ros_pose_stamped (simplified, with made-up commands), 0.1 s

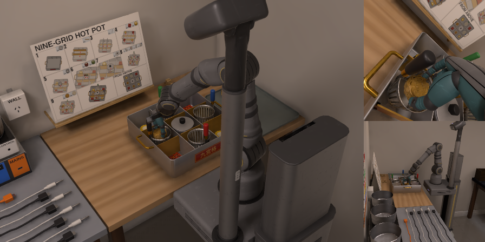R 417 72 91, -9 2 -100, 98 -17 -10, 29, tips 13 11 104, 13 68 105, 5 37 52. Base. Camera -646 690 1109, 65 -44 -62, -58 -81 -3
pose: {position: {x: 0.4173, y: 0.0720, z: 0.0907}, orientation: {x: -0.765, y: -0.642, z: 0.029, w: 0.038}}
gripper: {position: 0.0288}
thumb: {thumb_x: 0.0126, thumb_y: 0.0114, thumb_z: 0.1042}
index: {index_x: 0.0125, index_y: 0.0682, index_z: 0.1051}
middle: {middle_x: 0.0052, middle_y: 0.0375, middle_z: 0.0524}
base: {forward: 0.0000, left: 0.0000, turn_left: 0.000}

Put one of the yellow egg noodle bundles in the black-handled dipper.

pose: {position: {x: 0.4173, y: 0.0721, z: 0.0908}, orientation: {x: -0.765, y: -0.642, z: 0.029, w: 0.038}}
gripper: {position: 0.0280}
thumb: {thumb_x: 0.0131, thumb_y: 0.0109, thumb_z: 0.1043}
middle: {middle_x: 0.0052, middle_y: 0.0375, middle_z: 0.0523}
